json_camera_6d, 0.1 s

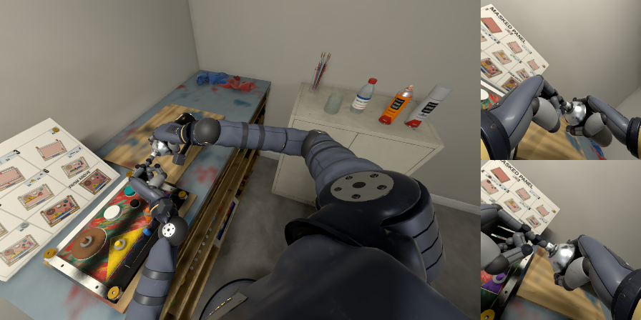R -259 -35 592, -42 44 79, -83 -54 -14, 32, tips 10 23 122, 19 75 124, 4 65 124, -12 70 121, -28 102 103. L -267 0 531, 1 -81 58, 97 15 20, 0, tips 21 -44 81, 17 -51 125, 6 -43 75, -10 -40 66, -22 -39 60. Base. Head -40 49. Camera 1498, 0 -66 -75
{"right": {"position": [-0.259, -0.035, 0.592], "rotation": [-0.365, 0.718, -0.593, -0.831, -0.539, -0.140], "gripper": 0.032, "thumb": [0.010, 0.023, 0.122], "index": [0.019, 0.075, 0.124], "middle": [0.004, 0.065, 0.124], "ring": [-0.012, 0.070, 0.121], "little": [-0.028, 0.102, 0.103]}, "left": {"position": [-0.267, 0.000, 0.531], "rotation": [0.248, -0.565, -0.787, 0.969, 0.151, 0.196], "gripper": 0.000, "thumb": [0.021, -0.044, 0.081], "index": [0.017, -0.051, 0.125], "middle": [0.006, -0.043, 0.075], "ring": [-0.010, -0.040, 0.066], "little": [-0.022, -0.039, 0.060]}, "base": [0.000, 0.000, 0.000], "head": [-0.700, 0.855]}

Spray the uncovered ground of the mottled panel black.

{"right": {"position": [-0.261, -0.031, 0.586], "rotation": [-0.352, 0.730, -0.586, -0.835, -0.528, -0.156], "gripper": 0.017, "thumb": [0.015, 0.049, 0.116], "index": [0.021, 0.060, 0.122], "middle": [0.004, 0.061, 0.122], "ring": [-0.012, 0.067, 0.120], "little": [-0.028, 0.102, 0.103]}, "left": {"position": [-0.267, -0.004, 0.535], "rotation": [0.247, -0.568, -0.785, 0.969, 0.157, 0.191], "gripper": 0.000, "thumb": [0.022, -0.044, 0.081], "index": [0.015, -0.057, 0.126], "middle": [0.006, -0.044, 0.075], "ring": [-0.010, -0.040, 0.066], "little": [-0.022, -0.039, 0.060]}, "base": [0.000, 0.000, 0.000], "head": [-0.702, 0.855]}
